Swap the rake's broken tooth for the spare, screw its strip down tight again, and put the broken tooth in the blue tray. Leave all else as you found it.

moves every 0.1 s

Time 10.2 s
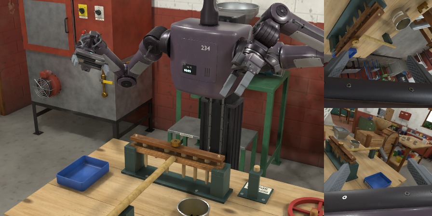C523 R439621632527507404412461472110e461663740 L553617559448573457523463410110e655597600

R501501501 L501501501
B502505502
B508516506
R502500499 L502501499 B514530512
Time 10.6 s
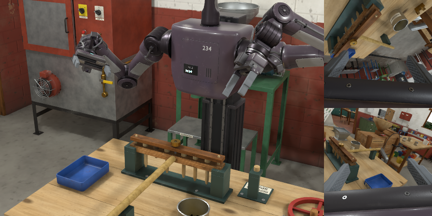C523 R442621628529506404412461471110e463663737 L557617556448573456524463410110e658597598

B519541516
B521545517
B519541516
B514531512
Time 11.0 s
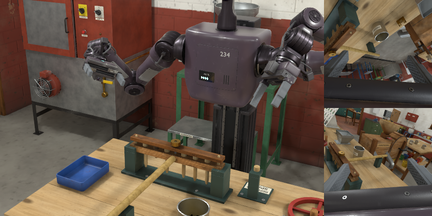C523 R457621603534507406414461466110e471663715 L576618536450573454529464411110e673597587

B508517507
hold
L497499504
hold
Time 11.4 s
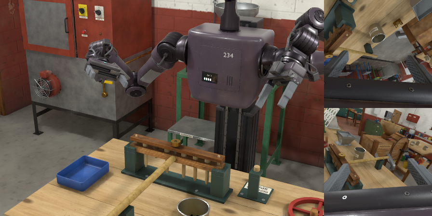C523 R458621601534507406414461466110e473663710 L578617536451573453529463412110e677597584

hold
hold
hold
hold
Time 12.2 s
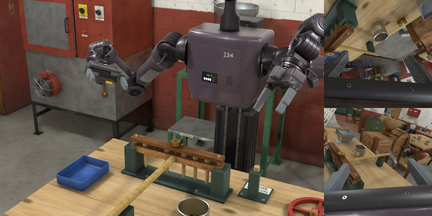C523 R459623597533511406413466466110e472662710 L576621534445571457530469410110e675607579

R503516484508503496500 L490522495507502509500e491547488
R503518484509503495500 L490524496507502510460e491545496
R503521481511504494460 L486528497509501511460e490547499
R504524477513505494468 L480531497512500511468e490539500
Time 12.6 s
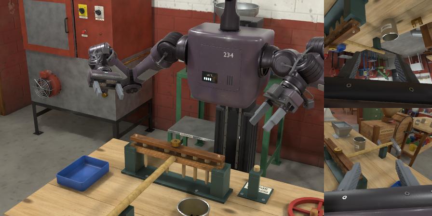C523 R461632589529524407408479466058e468659708 L570633532433567468532487406057e671628576

R503521479512505495500 L478525499511498507500
R502516485509503495500 L478517503509496502500
R503514488507503496500 L480513506508495500500e502475492
R503513489507503497500 L483511506508495500500e493488487
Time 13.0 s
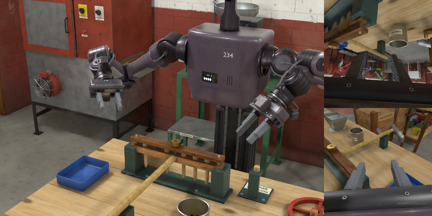C523 R462639581526535410405490469048e460654706 L560641533432569474538502407047e670625574

R502511491506502497500 L485506506506495498500
R501509493504501497500 L487503506505495496500
R502508494504501498500 L487502508504495495500e473506474
R502507494504502498500 L487502508504496495500e478496478
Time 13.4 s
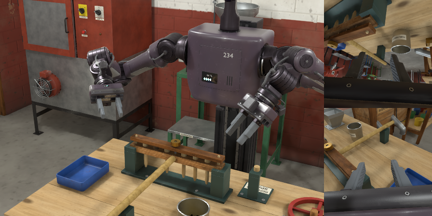C523 R462643577526540412405496470048e456650703 L554642536438574475545507411047e660627564

R501506495503502498500 L488502507504496495500e482484481
R501505496502501499500 L487501508505495495500e483475482
R501504497502500499500 L486501509505494494500e483469483
R502504498502500499500 L487501508504494494500e482466485
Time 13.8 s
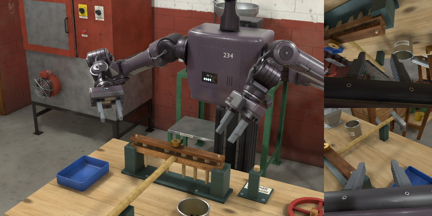C523 R462645575525543413404500472048e454648702 L547643539447581476552509415047e652617555

R501503499e499499498 L484501510505494493500e476463486
Re499498500 L481501512507493492500e467458485
L478501513508491491500e461454488
L476501515508490489500e453453491
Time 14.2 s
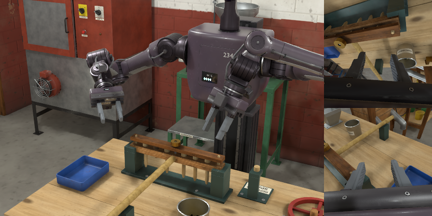C523 R462646575525544414404500472048e453647701 L538643544461590479564510424047e639599549

L474501516508489488500e447455496
L473501516509489488500e445459502
L473500516509489488500e445464507
L473500517509489488500e445469512
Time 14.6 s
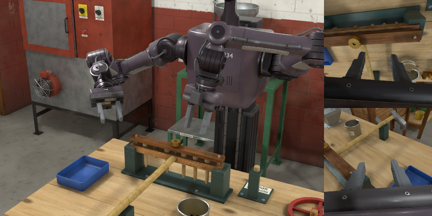C523 R462646575525543414404500472048e453647701 L526643550482597487578506437047e614580550

L473500518509489489500e446475516
L475500516509490490500e451480519
L479500514508492491500e458485519
L485500510505494494500e469490516
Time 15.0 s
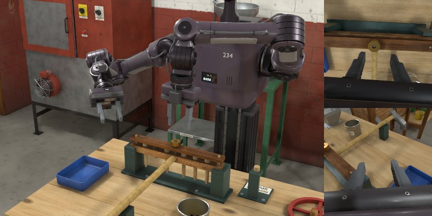C523 R462646575525543414404500472048e453647701 L516643556497600497586502449047e592571558

L491500507503496497500e482495510
hold
L501501501500500500500
hold
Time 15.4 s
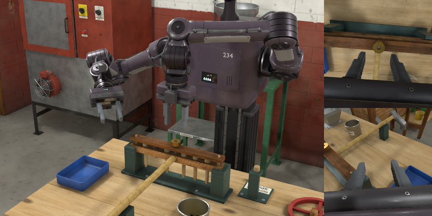C523 R462646575525543414404500472048e453647701 L513643558500600500588500452047e587569561

hold
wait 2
R502501501 L502501501
R503501501 L503501501
hold
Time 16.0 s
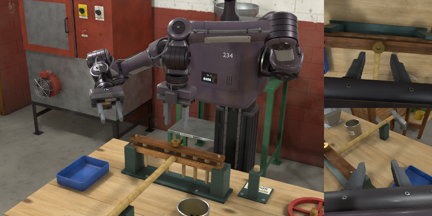C523 R463646575525543414404500472048e454647702 L514643558500600500588500452047e588569560

hold
L501501501500504500500
L501501501500522500500e500483513
L501501500500541500500
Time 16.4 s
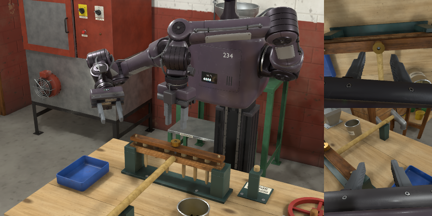C523 R463646575525543414404500472048e454647702 L514643558500600500579500439047e588566563

L502499501500549500500
L502501501500548500500
L501505500500533500500e500494506
L501509500500516500500
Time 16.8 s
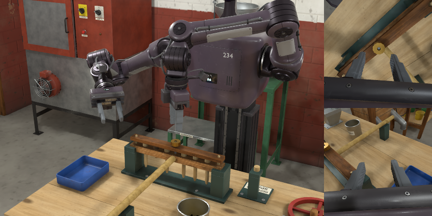C523 R463646575525543414404500472048e454647702 L514644558500600500524500403047e588562566

R501500501 L501514500500512500500
L502519500500515500500
L501521500500516500500
L501519499500515500500
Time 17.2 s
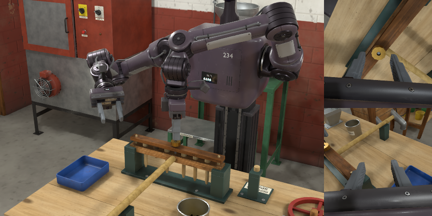C523 R463646575525543414404500472048e453647702 L514652558501600500502500400047e587564565

L501516500500513501500
L502514501500509501500
L502513500500505500500
L501511500
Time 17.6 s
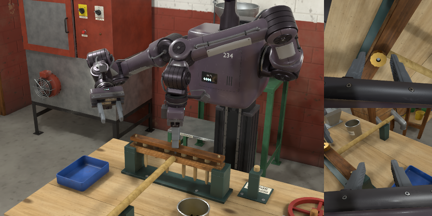C523 R463646575525543414404500472048e454647702 L514658558500600500490500401047e586566564

L501507500
hold
L501500501
L501500501500500500460
L501500501500500500460
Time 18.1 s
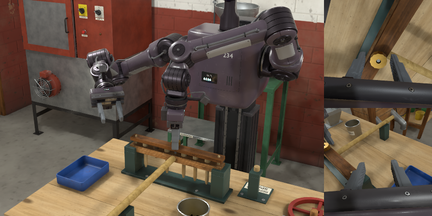C523 R463646575525543414404500472048e454647702 L514659558500600500490500401047e586567563

L501500500500499500460
hold
hold
L501501501500501500466
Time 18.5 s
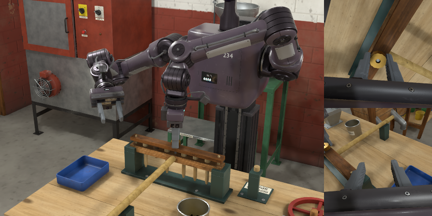C523 R463646575525543414404500472048e454647702 L514659558501600500490500400028e586567563

hold
hold
hold
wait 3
L501501501500478500500
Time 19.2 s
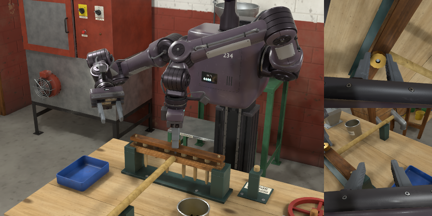C523 R463646575525543414404500472048e454647702 L514659558501600500494500400027e586566563

L501501501500456500500
L501501500500449500500
L501501500500449500500e501509493
L502501500499449500500e500502499
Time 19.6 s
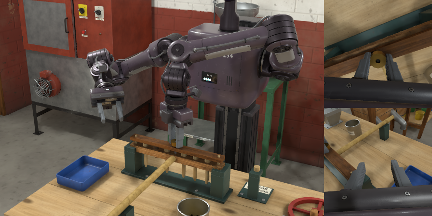C523 R463646575525543414404500472048e454647702 L514659558500600501558500418027e586571560

L501501500499449500500e500500500
L501501500500449500500e499499501
L501501500499448500500e499500500
L502501500499449500500e499500500
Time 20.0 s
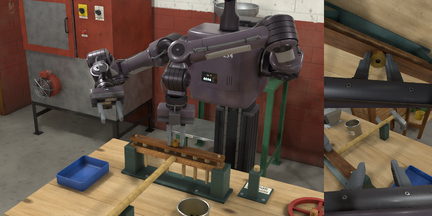C523 R463646575525543414404500472048e454647702 L514659558500600500599500484027e587571560

L502501500500449500500e499501500
L502501500500449500500e499500501
L501501500500449500500e498499502
L501501500500449499500e498500500
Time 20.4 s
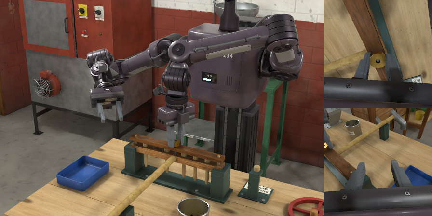C523 R463646575525543414404500472048e453647702 L514659558500600500575500566027e587571560

L501501501500449499500e498501500
L502501500500449500500e499501500
L502501501500449500500e499500500
L502501501500448499500e498501500
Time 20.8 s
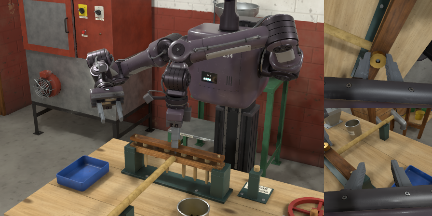C523 R463646575525543414404500472048e454647702 L514659558500600500507500600027e587571560

L502501501500449500500e498499502
L501501501500449500500
L501501501500452500500e499506496
L501501500500471500500
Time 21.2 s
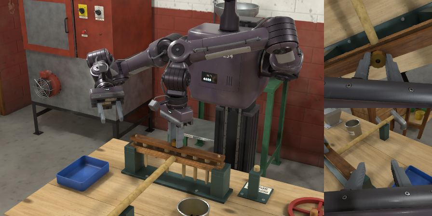C523 R463646575525543414404500472048e453647702 L514659558500600500443500582027e587572559

hold
L501501500500499500500
hold
L501501500500500500510
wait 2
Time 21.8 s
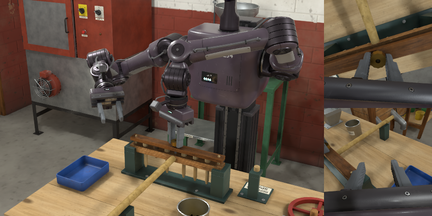C523 R463646575525543414404500472048e454647702 L514659558500600500437500578030e587572559

hold
L502501501500504500500
L502500501500523500500
L501500501500543500500
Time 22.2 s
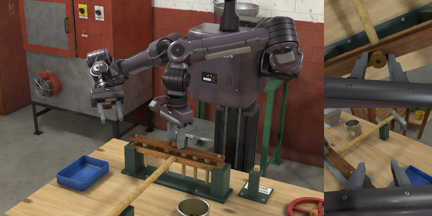C523 R463646575525543414404500472048e454647702 L514659558500600500443500582037e587572559

L501501501500552500500e498488509
L501500501500554500500
L501500501500555500500
L501501500500555500500e498487512
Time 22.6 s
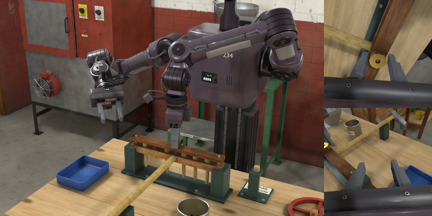C523 R463646575525543414404500472048e454647702 L514659558500600500529500596037e586567563

L501501500500554500500
L502500501500554500500
L502500501500554500500e498487513
L501500500500554500500
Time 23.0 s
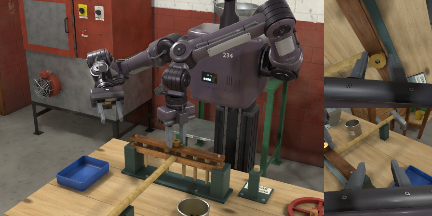C523 R463646575525543414404500472048e454647702 L514659558501600500590499543037e585561569

L501500500500554501500
L501501500500554500500
L502501500500554500500
L501501501500554500500e500498503
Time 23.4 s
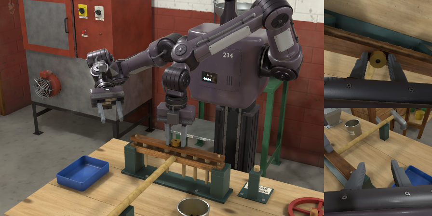C523 R463646575525543414404500472048e454647702 L514659558501600500596499471037e584556574

L501500501500554500500e501503496
L501501500501555500500e501503496
L501500500501554501500e500500500
L501500500500554501500e500499501
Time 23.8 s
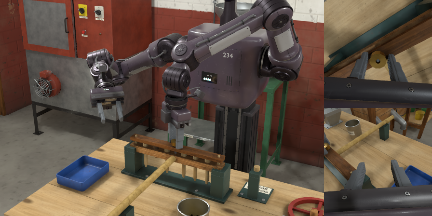C523 R463646575525543414404500472048e454647702 L514659558500600501534500406037e584557574

L501500501500554500500e500500500
L501501501500554500500e499501499
L501501500500555500500e500500501
L502501500500555500500e500499501
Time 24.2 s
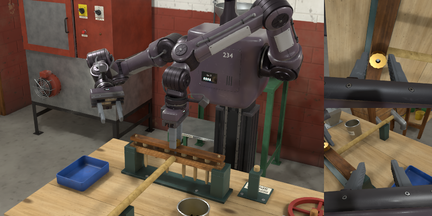C523 R463646575525543414404500472048e454647702 L514659558500600500452500412037e584557574

L502500501500554500500e500500500
L501500501500554500500e500500499
L501501500500554500500
L501501500500551500500
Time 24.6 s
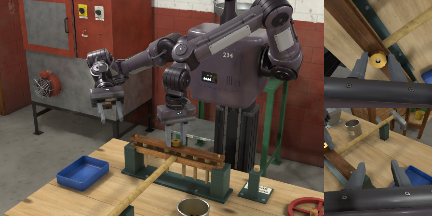C523 R463646575525543414404500472048e454647702 L514659558500600500403500476037e584556575

L501500501500531500500
L501500501500510500500
hold
L502501500500500500463
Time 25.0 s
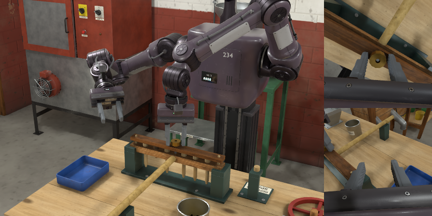C523 R463646575525543414404500472048e454647702 L514659558501600500400501504037e583555577

hold
hold
hold
hold
